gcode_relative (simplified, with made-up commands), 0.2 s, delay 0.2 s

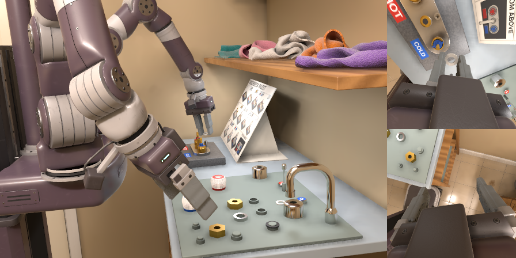R 276 -393 187, 50 23 -83, 43 -90 1, 94. L 415 372 123, 19 9 -98, 84 -53 11, 25. Base. Camera 230 -970 423, 10 97 -21, 99 -12 -6

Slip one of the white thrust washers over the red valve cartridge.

T2 G91 G1 X-6.0 Y43.5 Z0.9 A-2.5 B4.5 C-0.2 S14.4
